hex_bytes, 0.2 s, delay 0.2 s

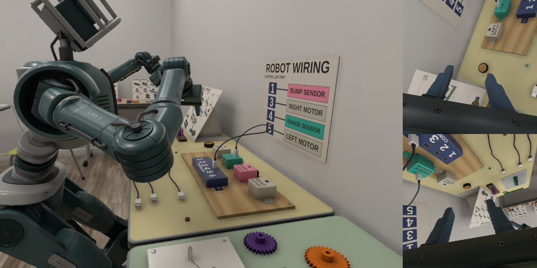R -43 128 835, 10 63 77, -99 0 13, 56. L -113 73 1204, 76 62 -20, -64 70 -32, 56. Base. Camera 359, 0 24 97, 100 -1 0

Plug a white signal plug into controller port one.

74F9269FB77B80978E7E47E67DE7A07988666387E4800800800
